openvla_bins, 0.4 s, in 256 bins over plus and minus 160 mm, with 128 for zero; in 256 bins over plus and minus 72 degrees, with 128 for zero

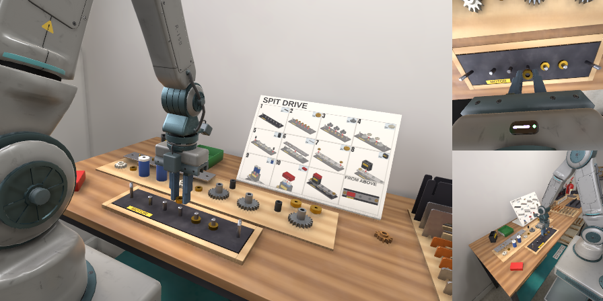R -105 105 617, -8 94 32, 90 21 -39, 21. Base. Camera 1220, 9 -94 -32

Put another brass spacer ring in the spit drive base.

128 132 129 128 128 128 27 128 128 128
